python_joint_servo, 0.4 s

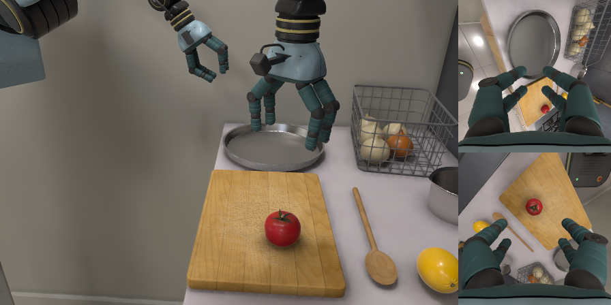R joints 22 134 -53 104 -52 63 65, 266 -587 235, 0 0 -100, 0 100 0, 82, tips 19 -49 131, 19 49 131, -19 49 131, -19 -49 131. L joints 115 -11 -124 74 -61 29 16, 505 -204 210, 29 -50 -82, 41 -71 57, 24, tips 19 20 131, 19 -20 131, -19 -20 131, -19 20 131. Torso joints 824. Camera -203 -885 466, 66 60 -45, 67 -74 0
right.servo_j([0.385, 2.343, -0.933, 1.815, -0.899, 1.096, 1.140])
right.gripper.move(0.082)
right.move_thumb(0.019, -0.049, 0.131)
right.move_index(0.019, 0.049, 0.131)
right.move_middle(-0.019, 0.049, 0.131)
right.move_ring(-0.019, -0.049, 0.131)
left.servo_j([2.014, -0.194, -2.170, 1.300, -1.068, 0.509, 0.275])
left.gripper.move(0.024)
left.move_thumb(0.019, 0.020, 0.131)
left.move_index(0.019, -0.020, 0.131)
left.move_middle(-0.019, -0.020, 0.131)
left.move_ring(-0.019, 0.020, 0.131)
torso.move(0.824)

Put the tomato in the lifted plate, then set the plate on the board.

right.servo_j([0.381, 2.334, -0.941, 1.818, -0.908, 1.080, 1.145])
right.gripper.move(0.083)
right.move_thumb(0.019, -0.050, 0.131)
left.servo_j([2.003, -0.200, -2.181, 1.298, -1.076, 0.496, 0.282])
left.move_thumb(0.019, 0.020, 0.132)
left.move_ring(-0.019, 0.021, 0.131)
torso.move(0.781)
